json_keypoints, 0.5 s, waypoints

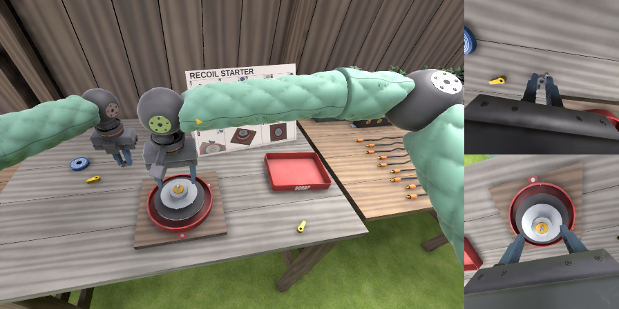R 652 216 127, 0 0 -100, 0 100 0, 72. L 823 390 45, 0 0 -100, -9 -100 0, 17. Base. Camera 301 167 560, 69 -18 -70, -20 -98 6
{"right": {"points": [652.6, 215.9, 246.8, 652.2, 169.7, 126.9, 652.2, 261.7, 126.7]}, "left": {"points": [823.6, 389.9, 165.0, 821.3, 371.3, 45.0, 824.8, 408.4, 45.0]}, "base": [0.0, 0.0, 0.000]}

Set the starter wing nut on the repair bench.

{"right": {"points": [652.4, 216.0, 208.8, 652.2, 169.7, 88.9, 652.2, 261.7, 88.6]}, "left": {"points": [823.6, 392.3, 143.0, 822.5, 381.9, 23.1, 824.4, 401.8, 23.0]}, "base": [0.0, 0.1, 0.001]}
